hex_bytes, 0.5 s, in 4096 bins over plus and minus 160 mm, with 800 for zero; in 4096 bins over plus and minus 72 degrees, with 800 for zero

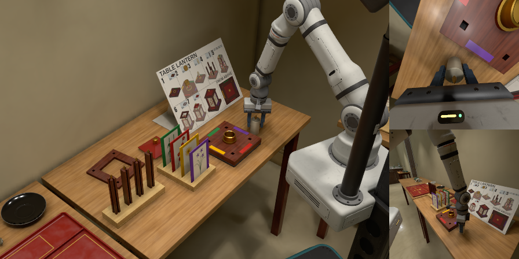R 263 1149 1530, 0 100 1, -100 0 5, 43. Base. Camera 1193, 0 61 79, 100 0 0

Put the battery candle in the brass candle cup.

816822718800800800C04800800800
